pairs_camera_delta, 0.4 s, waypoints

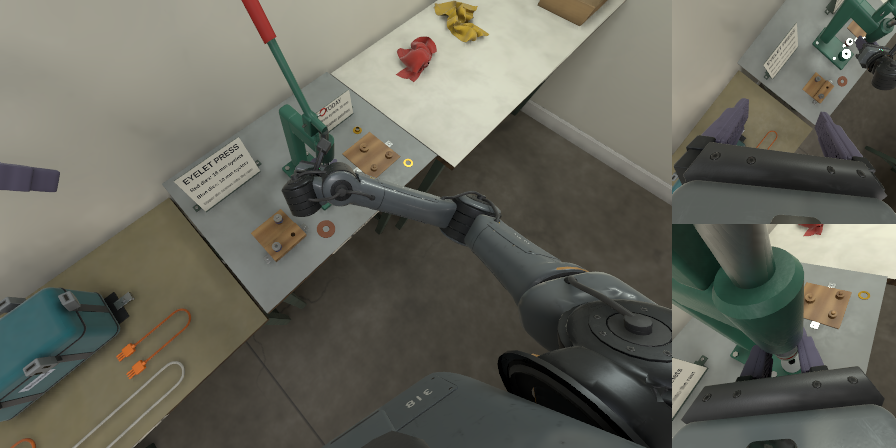R -28 -164 693, 19 -52 84, 97 22 -9, 35. L -416 -70 327, 13 -5 99, 95 28 -12, 94. Base. Camera 750, 0 -36 -93

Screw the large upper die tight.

R: position x=-2 y=-1 z=+0 rotation rx=+0.2 ry=-12.5 rz=-32.1 grip=-35 | L: position x=+0 y=-1 z=+0 | base forward=+0 left=+0 turn_left=+0.0
